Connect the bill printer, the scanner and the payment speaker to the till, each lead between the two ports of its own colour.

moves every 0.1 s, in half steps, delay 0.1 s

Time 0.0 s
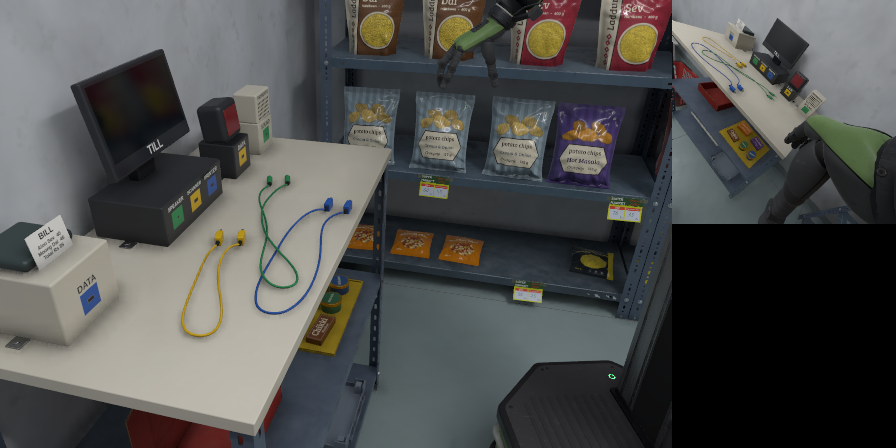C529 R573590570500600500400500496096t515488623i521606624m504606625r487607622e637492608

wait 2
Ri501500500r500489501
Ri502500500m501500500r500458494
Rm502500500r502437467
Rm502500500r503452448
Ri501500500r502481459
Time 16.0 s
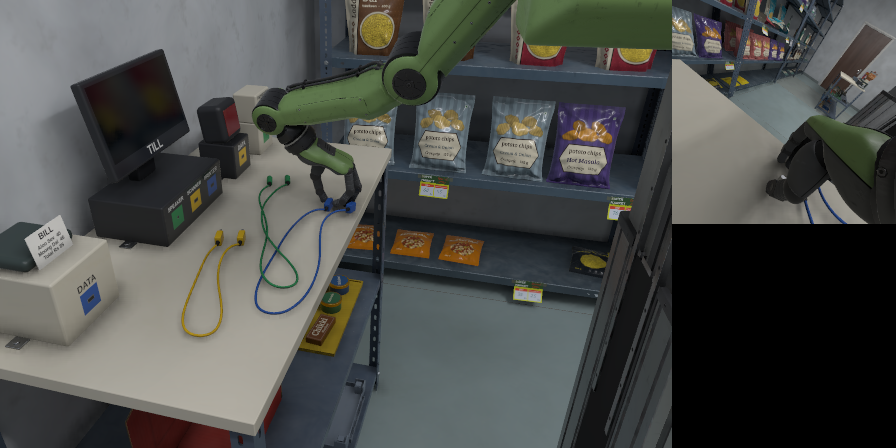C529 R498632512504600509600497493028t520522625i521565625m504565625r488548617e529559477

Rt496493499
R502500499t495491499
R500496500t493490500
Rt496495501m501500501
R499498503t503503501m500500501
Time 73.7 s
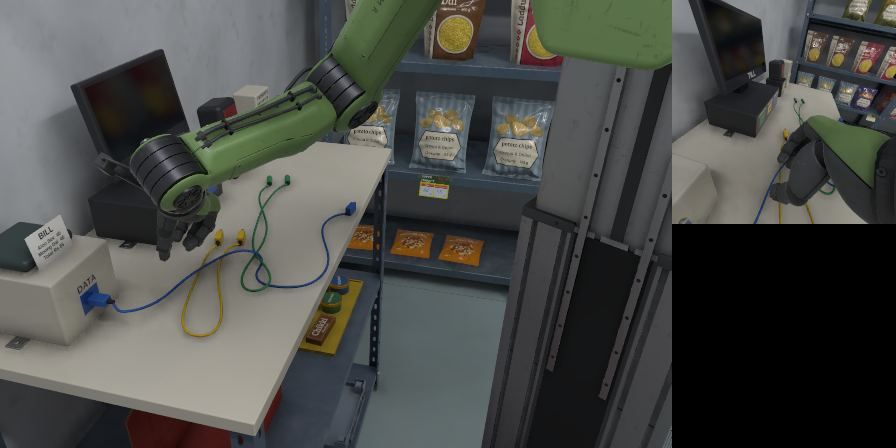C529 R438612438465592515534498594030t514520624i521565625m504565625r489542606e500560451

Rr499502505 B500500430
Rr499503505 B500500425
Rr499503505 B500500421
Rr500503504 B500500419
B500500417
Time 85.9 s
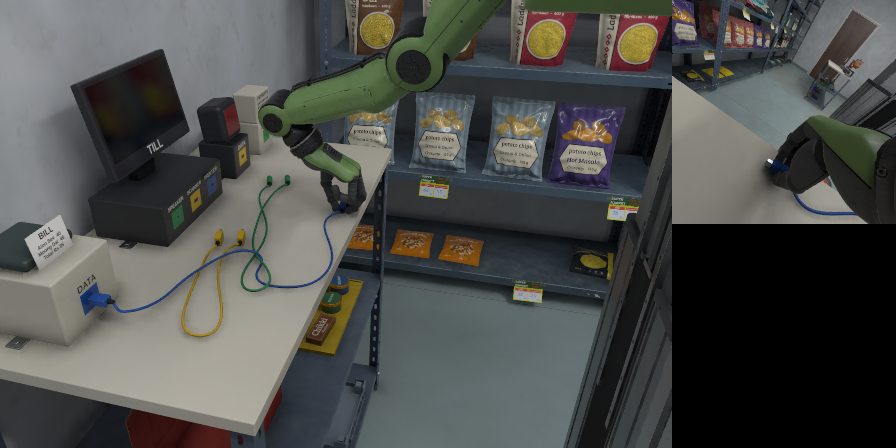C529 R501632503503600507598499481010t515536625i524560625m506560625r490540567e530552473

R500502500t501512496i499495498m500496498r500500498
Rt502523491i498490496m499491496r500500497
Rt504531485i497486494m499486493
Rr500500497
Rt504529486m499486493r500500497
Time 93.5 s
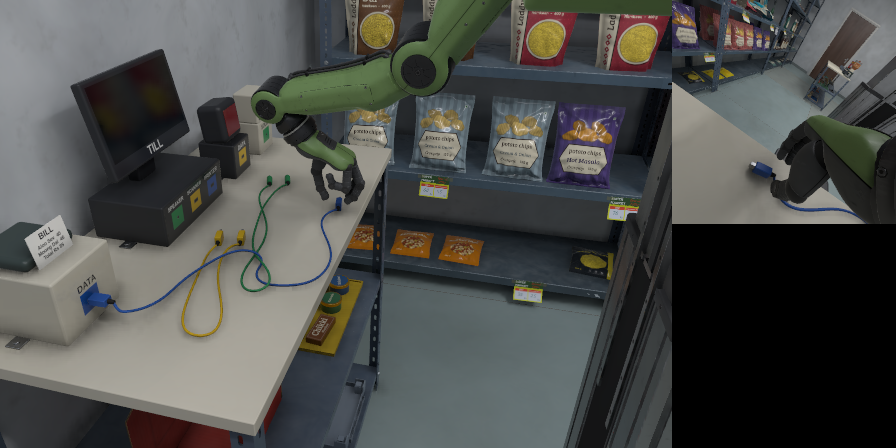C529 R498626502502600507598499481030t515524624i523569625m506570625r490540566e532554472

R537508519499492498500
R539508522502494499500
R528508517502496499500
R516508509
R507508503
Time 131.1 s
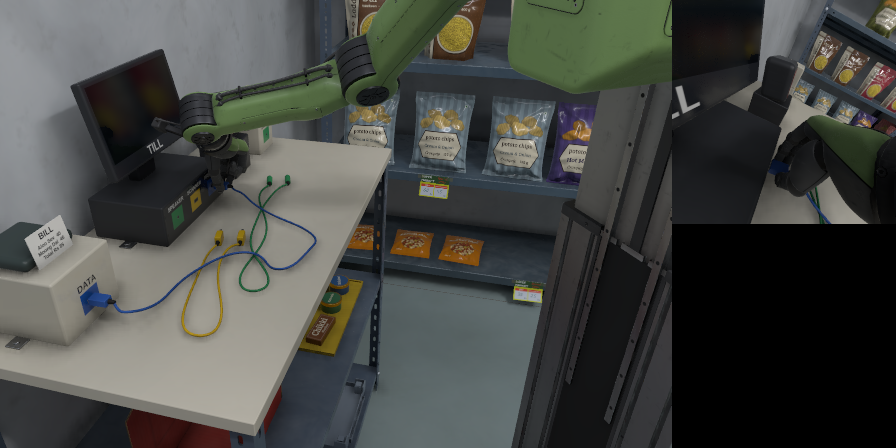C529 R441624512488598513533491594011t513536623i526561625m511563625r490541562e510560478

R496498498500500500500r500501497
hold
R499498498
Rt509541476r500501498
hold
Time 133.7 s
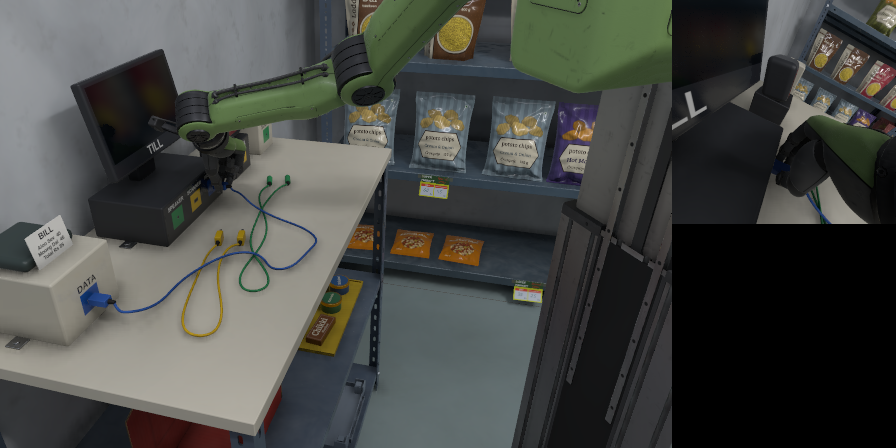C529 R440624512489599512534493594011t512536623i523562626m507562625r490543556e508560477

R478498493
hold
hold
R477498494
R474498493
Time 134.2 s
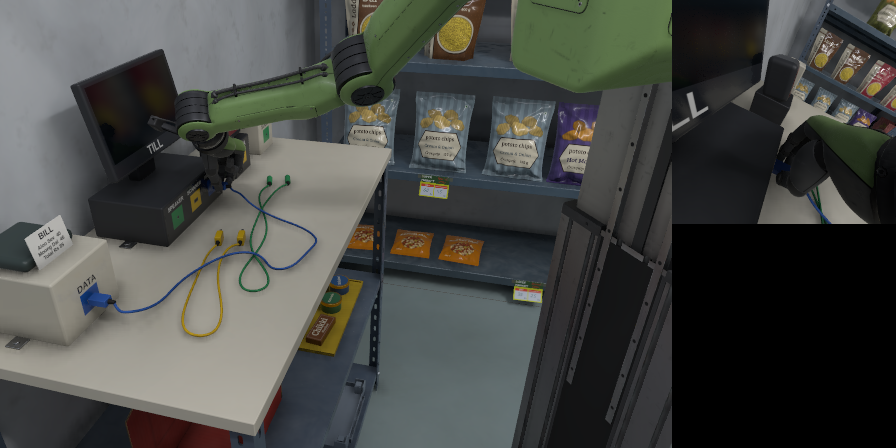C529 R440624512489599511534493594011t512537623i523562626m507563625r490543556e508560477

R474498493498496504500
hold
hold
R473500492
R471500493
R470498491
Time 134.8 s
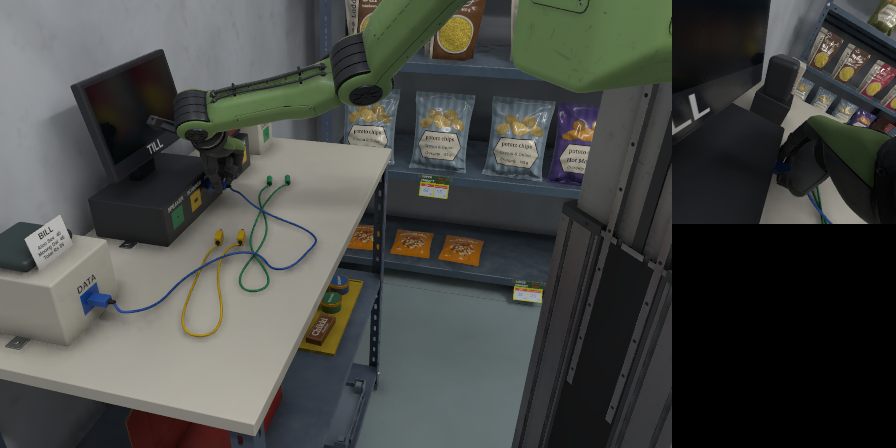C529 R440624512489599511534493594011t511537623i523563626m507563625r490543556e507559476

R470498491499496506500
hold
hold
R470498491
R467498491496494505500
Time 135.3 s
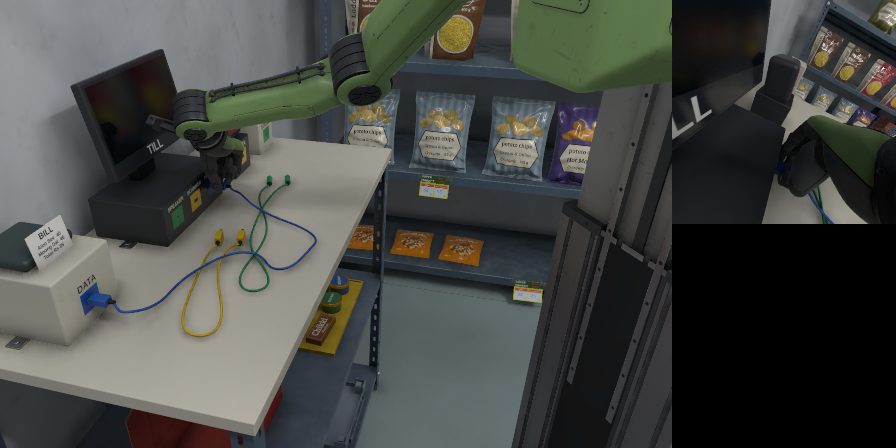C529 R439624512489599511535494594011t510538622i523563626m507564626r490543556e506559476

hold
R474498491498496504500
hold
hold
R486498493499496503500t510533482i497477491m498478490
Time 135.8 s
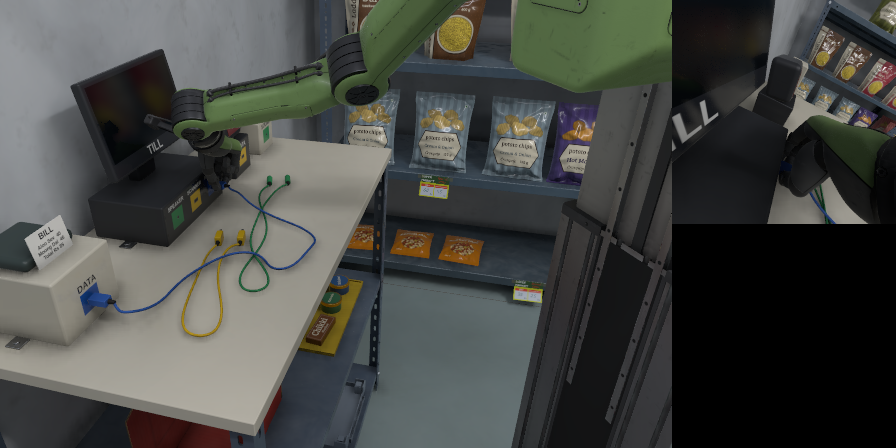C529 R438624512488599510535494594011t509539622i523564626m507565626r490543556e506559476

R494500494502496503500t503512496i499492498m499492498
R499500496t500499500i500501500m500501500
R501500494501496502500t500498500i500502500m500502500
R502500499500498500500t500497499i500502499m500502499
R502498499t500496500i500502499m500502499
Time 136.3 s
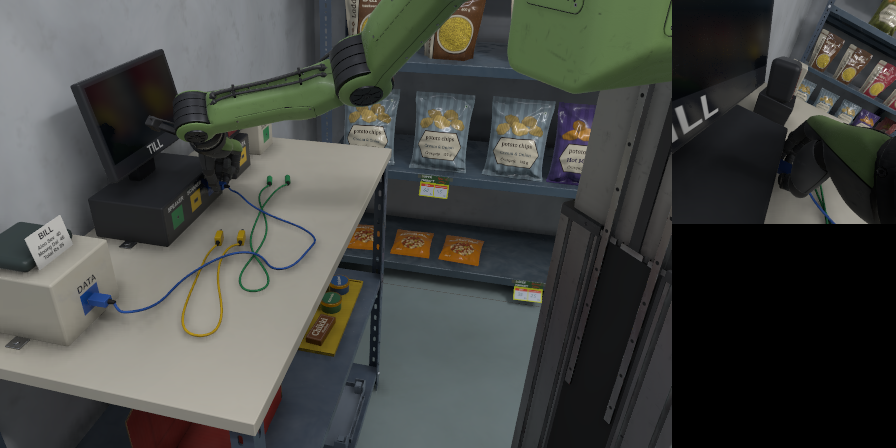C529 R438624511487598512533493594016t509537622i524568627m507568627r490543556e508560477

R504488499502500499500t502490501i500505499m499506499r500498504
R511478498504500499500t504490502m499504499r500499505
R520474494506500498500t504493502i500501500m499501500r500499505
R531474492508500497500t503497501i500498500m500497500r500499505
R534474490509500496500t502499501i500497500r500499504
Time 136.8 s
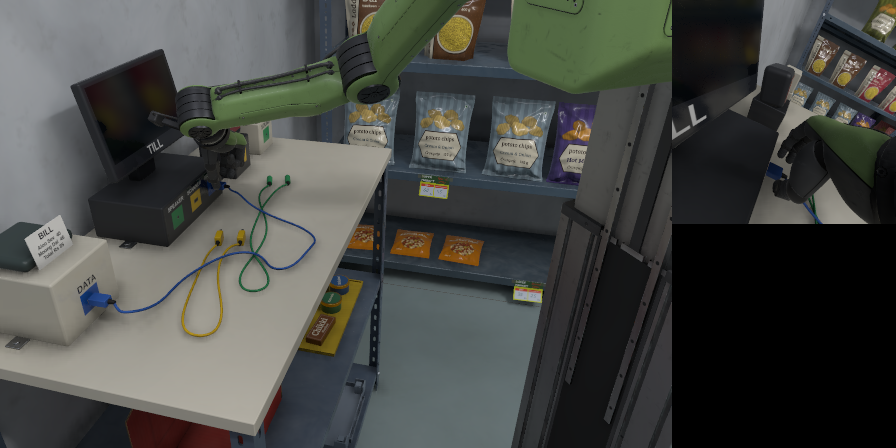C529 R441620511488598516533489594031t513525624i523572626m506572626r490542562e511559479

R539474486509500496500r500499503
R552476480511500498500m500499500
R564478477511500498500
R557482481508500497500r500500501
R537488487505500497500
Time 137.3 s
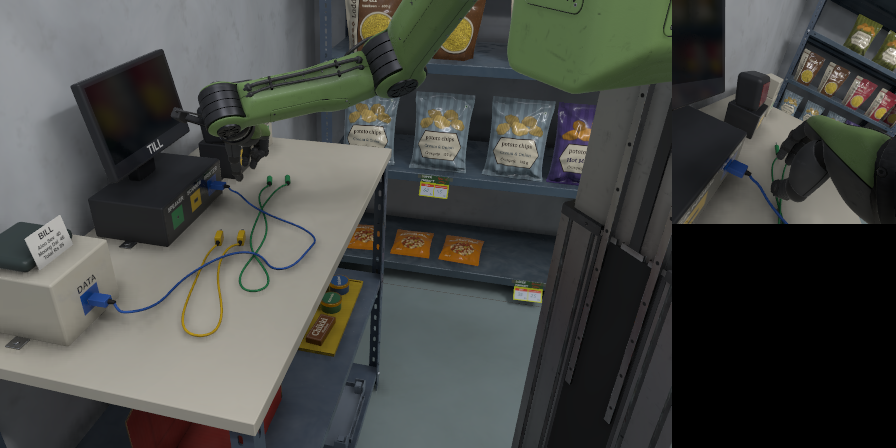C529 R455613507490596525532480592029t514525625i523569625m506569625r490540565e522559486

R516496494
hold
hold
R500500500500500500500
R502500499
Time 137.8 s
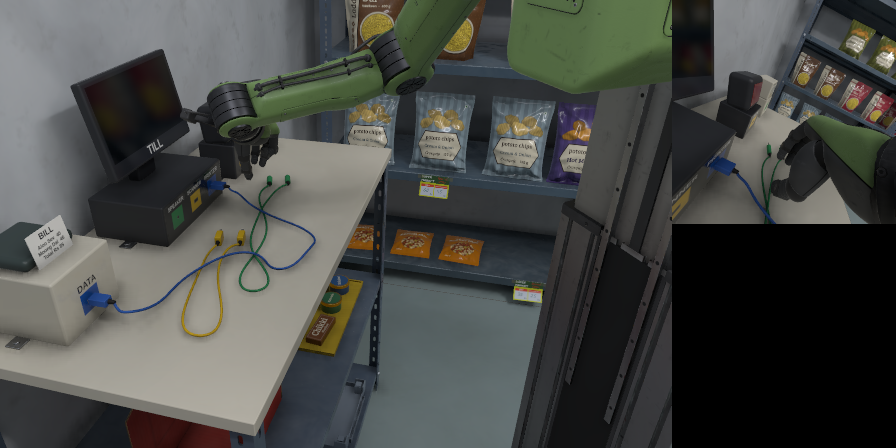C529 R458612506491596526532478592029t514525625i523569625m506569625r490540566e525558488

hold
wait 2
Rt500495500i498495500m498495500r500498506
Rr500501510
Rm498497500r500501510
Ri499499500r500501509
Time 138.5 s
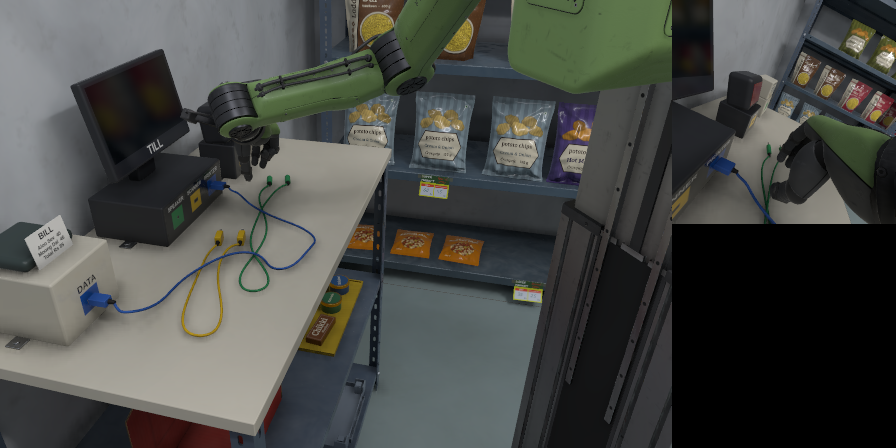C529 R458612506491596526532478592029t514521625i522565625m505565625r490540574e525558488

Rr500499507
Rr500499506
Rr500499506
Rr500499506
Rr500500506
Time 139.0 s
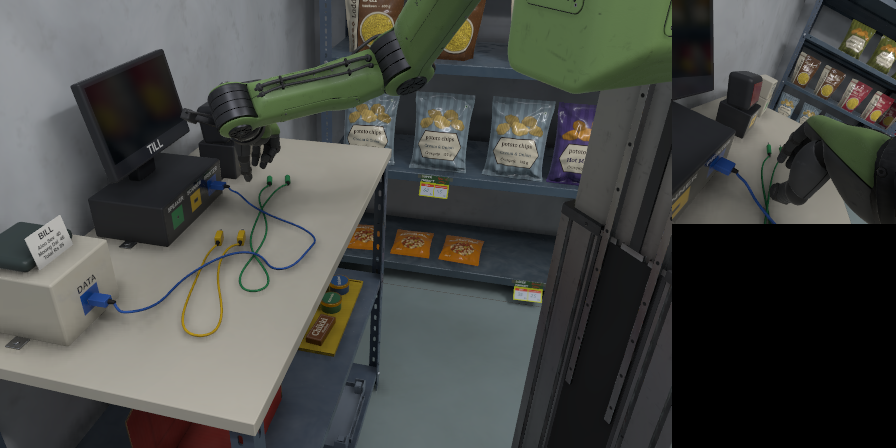C529 R458612506491596526532478592030t514520625i521565625m504565625r490539586e525558488

Rr500500506
Rr500500506
Rr500500506
Rr500501506 B500500498
Rr500501506 B500500489
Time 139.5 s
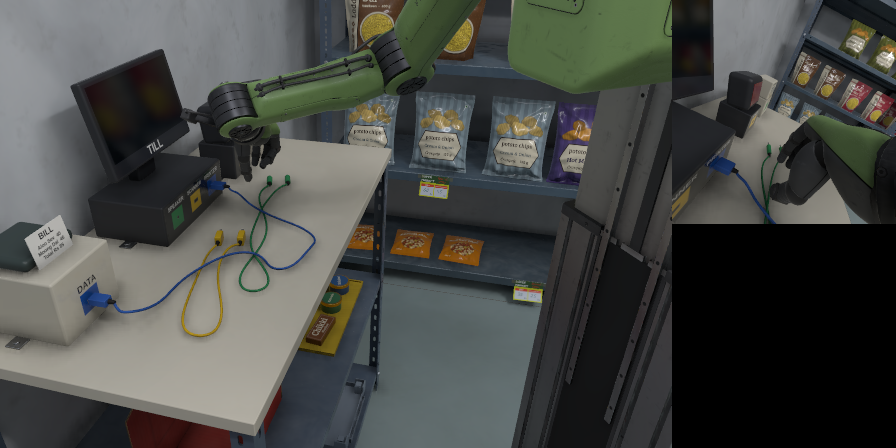C529 R458612506491596526532478592030t514520625i521565625m504565625r490539596e525558488

Rr499502506 B500500472
R501500502r499502506 B500500458
Rr500502506 B500500457
Rr500502506 B500500470
Rr500503506
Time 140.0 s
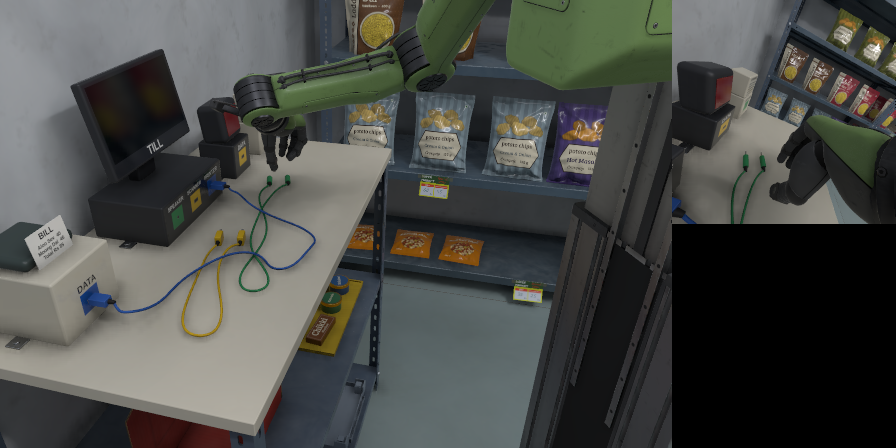C529 R472612519494596527542478588030t514520625i521565625m504565625r489542607e534558493

Rr499503506
R498498497r499504506
hold
Rr500502502
Rr500501501
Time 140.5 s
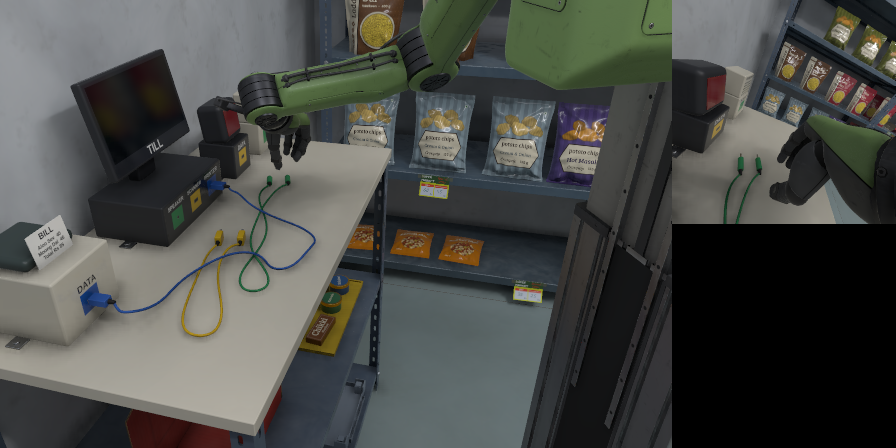C529 R472612519494596527543478587030t514520625i521565625m504565625r488547616e536558493

hold
hold
R481500482497508514500
R460502462493516529500
R442502445489524538500
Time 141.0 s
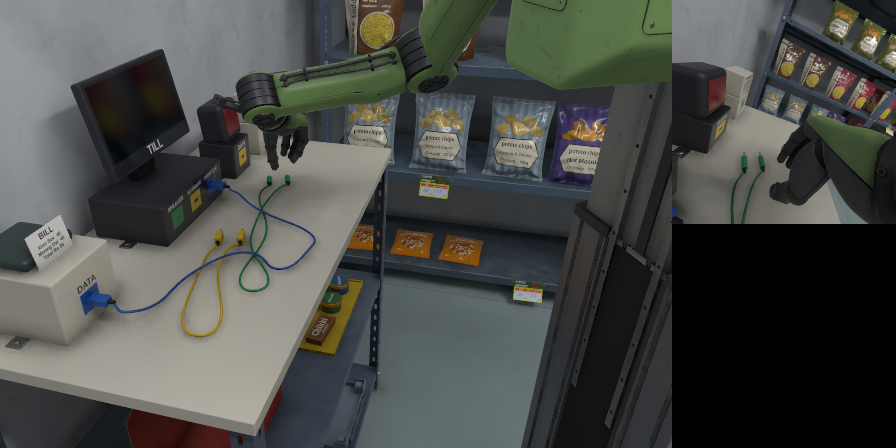C529 R469612517489596526548482586030t514520625i521565625m504565625r488548616e536559493

R434502436487528542500
R430504431486532543500
R434506429483536540500
R435510423482538534500
R437516419479542526500
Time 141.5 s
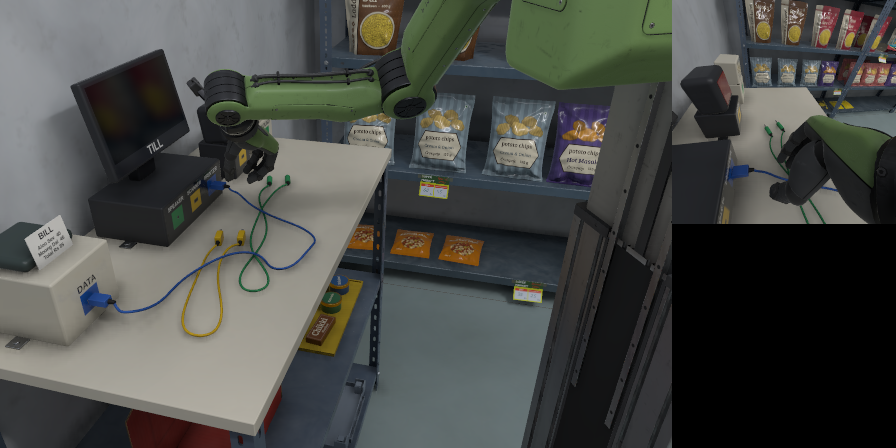C529 R451613499461590521572515568030t514520625i521565626m504565625r488548616e526566480

R449526419479544509500
R464532421480544492500
R484534429482538476500
R500534438483530468500
R509528448485520467500
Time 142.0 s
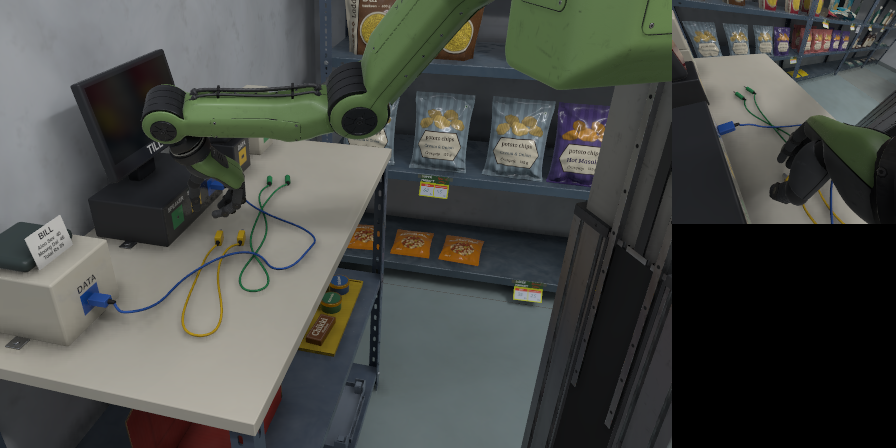C529 R442621479473594520592520533030t514520625i521565625m504565625r488548616e506566461

R513520458489514469500
R512512468491510475500
R509506474492506481500
hold
R502500496
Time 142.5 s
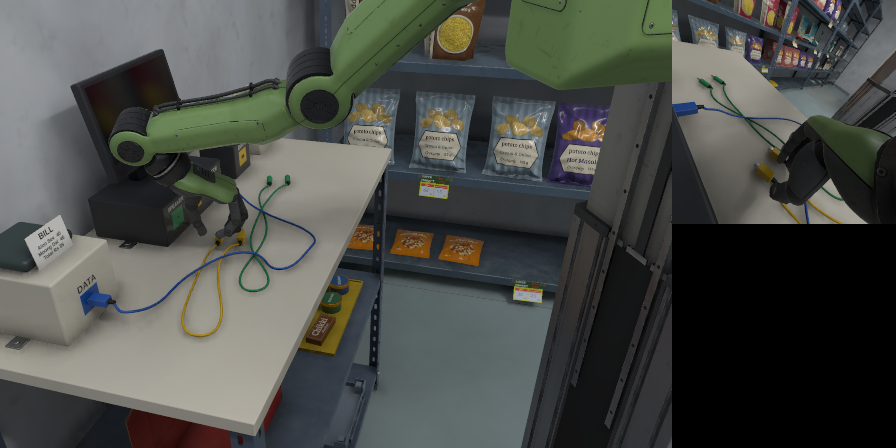C529 R446625469497599513598500522030t514520625i521565625m504565625r488548616e492559450

R503500501500500500500
hold
R500500500
hold
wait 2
R502504521
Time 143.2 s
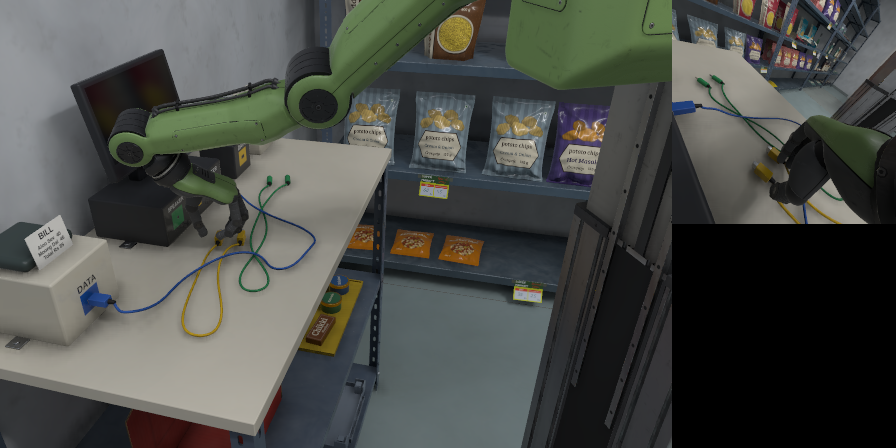C529 R446625469497599513598500522030t514520625i521565625m504565625r488548616e492558450

R503510544503500501500
R505512554
R505512552
R504518531501500502500
R502522511499500503500
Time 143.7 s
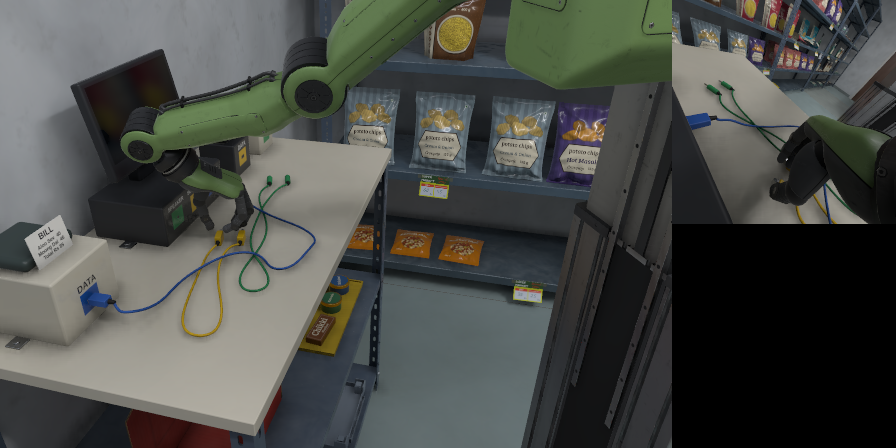C529 R447628480497599514598500522030t514520625i521565625m504565625r488548616e490556454

R497516499499500503500
R493506497499500503500
R492502498499502503500m500502501
R493498500m500503501
R490496499501500504500
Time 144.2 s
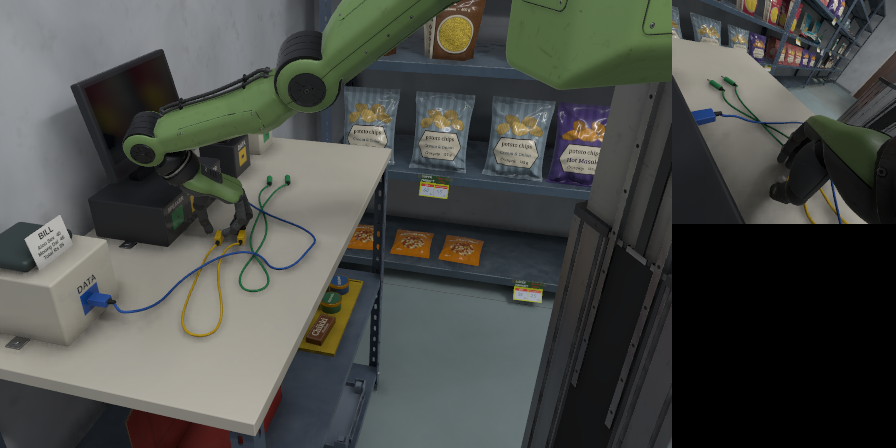C529 R446631481495599513598502521030t514520625i521565625m504565626r488548616e488554454

R488494501m500501500
R488492501501500504500m500499500
R488490501
R487494499501502504500
R486496500501502504500
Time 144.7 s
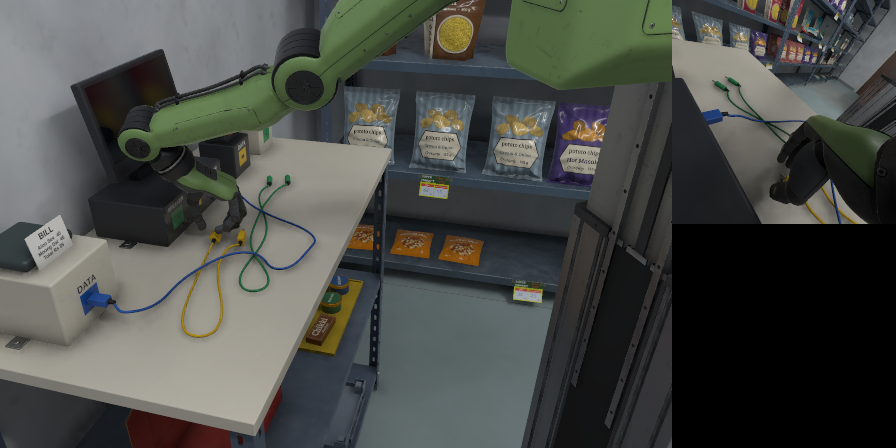C529 R443629481492599514598505521030t514520625i521565625m504566626r488548616e488553454

R486500500499502506500
R487502499
R490506499499500506500
R490508499499500506500
R496508501
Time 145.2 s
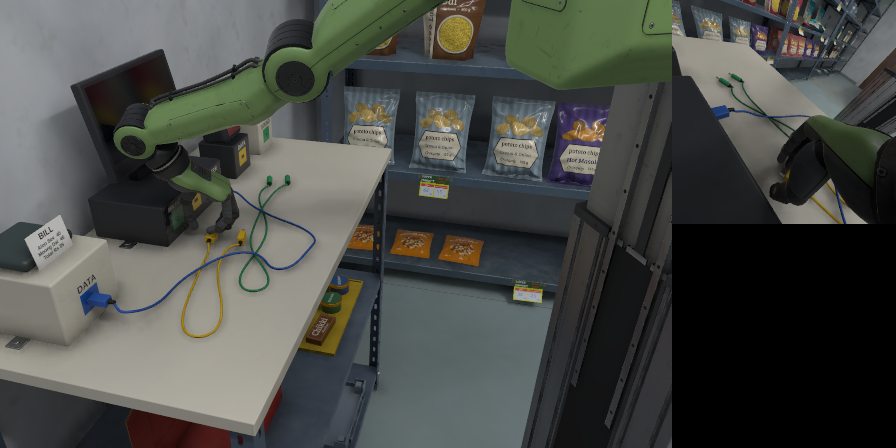C529 R439630481487598513597510520030t514520625i521565625m504565626r488548616e485550453

R499506498m500499499
hold
hold
R500500500r500501501
Rr500502501
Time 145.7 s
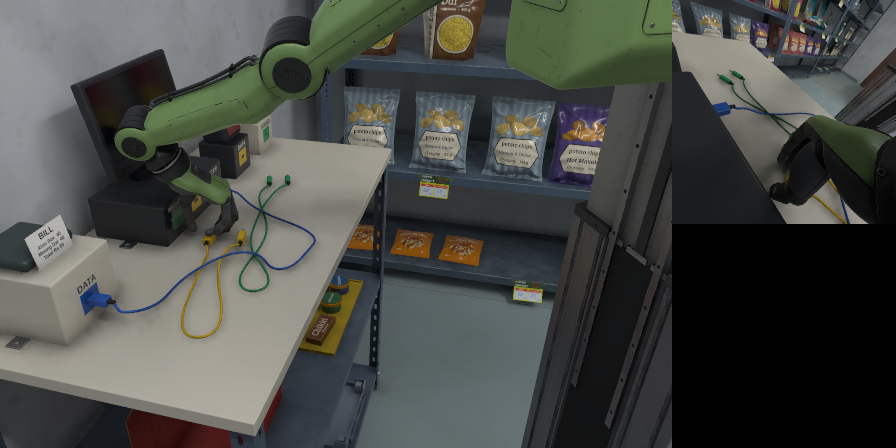C529 R439630481486598513597511520030t514520625i521565625m504565625r489547616e484549453

Rt501510500m500500501
Rr500503502
Rt501508500
Rm499499500
Rm499499499r499502501
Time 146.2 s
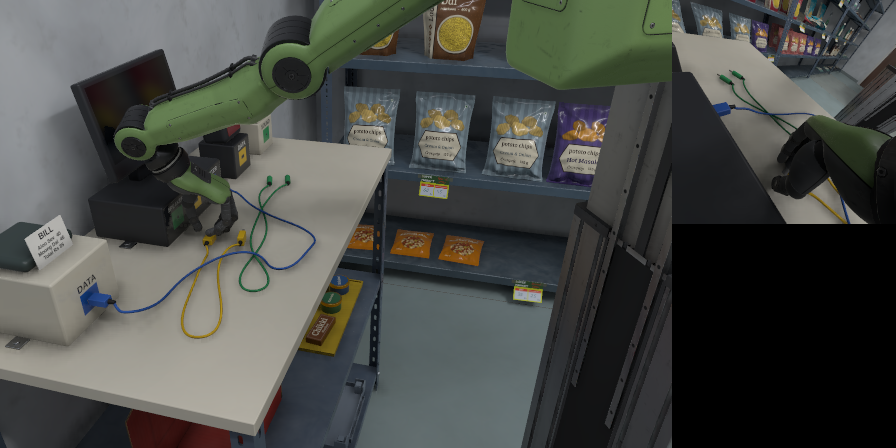C529 R439630481486598513597511520020t515530625i521565625m504565626r489548617e484549453

Rm500498499
Rm501498498r499501500
Rr499500500
Rm501500499r500500499
Rm500501501r501499499
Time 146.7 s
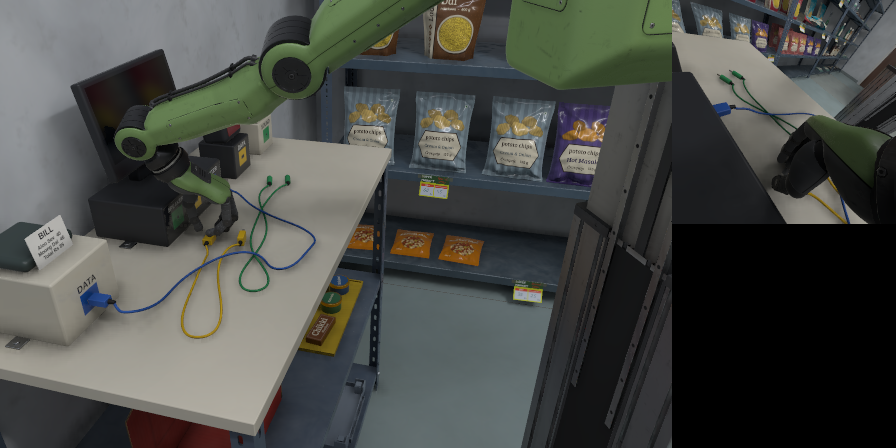C529 R439630481486598513597511520019t515530625i521565625m504563624r488548616e484549453

hold
Rr501499501
Rr500500501
Rm500501500
Rr499502501
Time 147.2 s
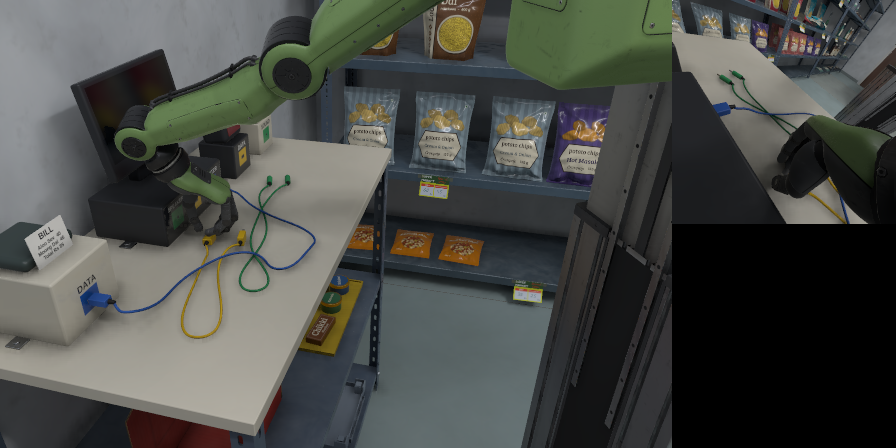C529 R439630481486598513597511520019t515530625i521565625m504564625r489547616e484549453

R502500499500502500500r499503501
R507500496503504498500r499503501
R511500491503506498500r499503501
R510500486502506496500r500502501
R505500482501506497500r501502501
